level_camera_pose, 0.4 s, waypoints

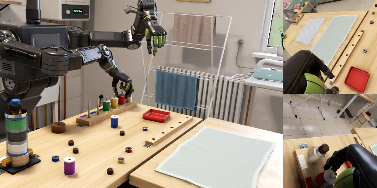R -65 409 1452, 0 100 0, 99 0 15, 22, tips 15 28 124, 24 64 125, 6 66 125, -10 43 55, -22 42 51. L 60 194 1422, 0 100 0, -50 0 87, 8, tips 15 -30 125, 16 -64 126, 6 -43 74, -10 -40 66, -21 -39 59. Base. Camera 476, 2 26 96, 100 -6 0
R484602613500600500599500515022t500500500i500500500m500500500r500500500l500500500 L515548605500600500450500587008t500500500i500500500m500500500r500500500l500500500 B500500500

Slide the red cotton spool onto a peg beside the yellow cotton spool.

R484602613500600500599500515027t500497500i500504500m500503500l501499501 L515548605499600500450500587008r500500499l500500499 B500499500
